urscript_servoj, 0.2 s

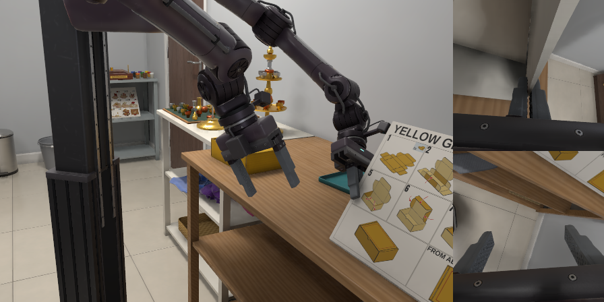R joints 60 59 -104 125 -36 -55 62, 384 -172 181, 47 2 -88, 82 -38 42, 90. L joints 56 24 -93 54 -29 25 79, 556 17 106, 10 -74 -67, -68 -54 50, 3. Torso joints 926. Base. Camera 466 -887 456, -22 93 -28, 97 23 2
servoj([1.0496, 1.0338, -1.8157, 2.1810, -0.6354, -0.9680, 1.0760]) # right
rq_move(46) # right
servoj([0.9706, 0.4198, -1.6276, 0.9496, -0.5034, 0.4329, 1.3832]) # left
rq_move(248) # left
set_torso([0.926])
set_base([0.000, 0.000, 0.0000])

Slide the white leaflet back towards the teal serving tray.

servoj([0.9688, 0.4316, -1.6268, 0.9640, -0.5020, 0.4278, 1.3798]) # left
set_base([0.000, 0.000, -0.0002])
